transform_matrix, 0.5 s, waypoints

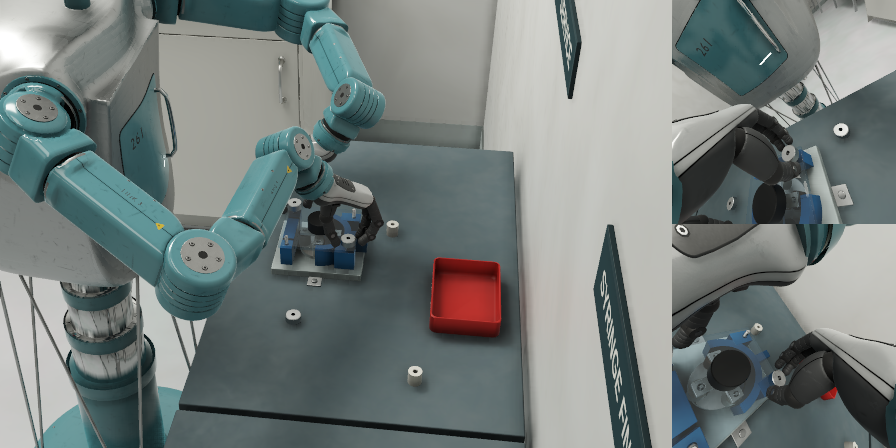R 472 -42 74, 0 0 -100, 92 39 1, 28, tips 15 25 124, 24 68 126, 7 68 125. L 369 45 73, 0 0 -100, 95 31 0, 28, tips 15 -26 124, 23 -69 125, 7 -68 125. Base. Camera 600 -1296 1062, -9 79 -61, 99 12 0
right matrix: -0.386 0.923 0.005 0.472 0.923 0.386 0.004 -0.042 0.002 0.006 -1.000 0.074; gripper: 0.028; thumb: 0.015 0.025 0.124; index: 0.024 0.068 0.126; middle: 0.007 0.068 0.125
left matrix: -0.313 0.950 -0.005 0.369 0.950 0.313 0.000 0.045 0.002 -0.005 -1.000 0.073; gripper: 0.028; thumb: 0.015 -0.026 0.124; index: 0.023 -0.069 0.125; middle: 0.007 -0.068 0.125
base: 0.000 0.000 0.000

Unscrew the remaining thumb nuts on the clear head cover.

right matrix: -0.357 0.934 0.002 0.472 0.934 0.357 -0.005 -0.042 -0.005 0.001 -1.000 0.074; gripper: 0.019; thumb: 0.015 0.030 0.124; index: 0.024 0.063 0.125; middle: 0.007 0.063 0.125
left matrix: -0.285 0.959 0.005 0.369 0.959 0.285 0.002 0.045 0.001 0.005 -1.000 0.073; gripper: 0.019; thumb: 0.015 -0.031 0.124; index: 0.023 -0.063 0.125; middle: 0.007 -0.061 0.125
